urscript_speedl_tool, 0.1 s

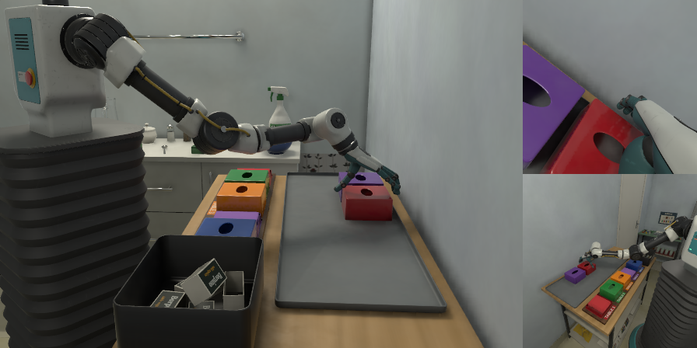R 286 425 1290, 0 100 -1, 100 0 -7, 96, tips 16 -32 111, 21 125 111, 4 125 112, -13 126 108, -29 121 88. Base. Camera 486, 0 28 96, 100 1 0

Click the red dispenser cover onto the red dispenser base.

speedl(in_tool([0.001, 0.001, 0.009, -0.03, 0.04, 0.00]), a=5)
rq_move(0)
set_thumb([0.000, 0.000, 0.000])
set_index([0.000, 0.000, 0.000])
set_middle([0.000, 0.000, 0.000])
set_ring([0.000, 0.000, 0.000])
set_little([0.000, 0.000, 0.000])
set_base([0.000, 0.000, 0.00])
